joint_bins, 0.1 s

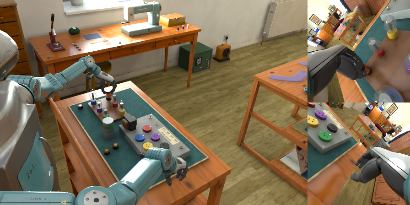R joints 79 2 -92 57 -116 47 -153, 581 59 104, 0 0 -100, 81 58 0, 32, tips 15 23 125, 21 70 126, 4 70 126. L joints -3 58 45 52 68 -70 -48, 289 751 81, 0 0 -100, -98 -19 0, 27, tips 15 -25 125, 21 -66 126, 4 -67 125. Torso joints 473. Base. Camera 419 -603 915, 9 82 -56, 100 -9 3

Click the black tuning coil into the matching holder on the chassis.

128 128 128 128 128 128 128 86 128 128 128 128 128 128 128 128 128 128 128 128 128 128 128 128 28 128 126 128 128 129 128 128 129 128 128 128 128 128
